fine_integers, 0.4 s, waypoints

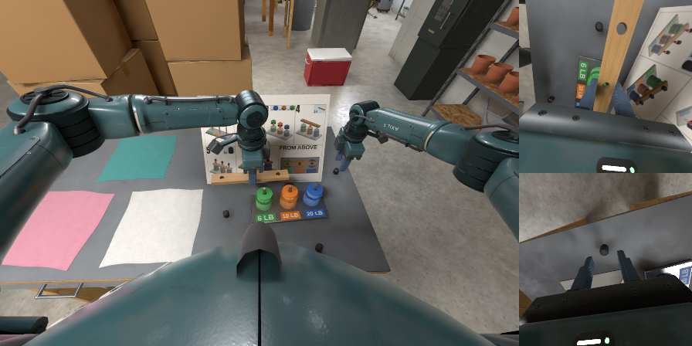R 592 -294 861, 1 0 -100, -100 0 -1, 42. L 460 21 952, -1 1 -100, 99 10 0, 29. Base. Head 0 50. Camera 106 0 1389, 64 0 -77, 0 -100 0
59156,-29416,86063,-22211,22165,-164,4238,45977,2120,95218,-20953,-23250,-73,2930,0,0,0,1,8791

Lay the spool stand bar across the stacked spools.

59244,-29091,85127,-22210,22164,-170,4238,45774,-7339,93977,-20979,-23264,-60,2280,-3,-1,0,-5,8762
